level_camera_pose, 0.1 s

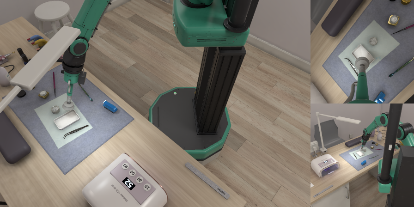R -336 733 559, -30 93 -22, -2 22 97, 40. Camera 812, 0 79 62, 100 0 0
R416683390470593478498522597040

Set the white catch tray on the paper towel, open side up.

R417680391461587471495529595040
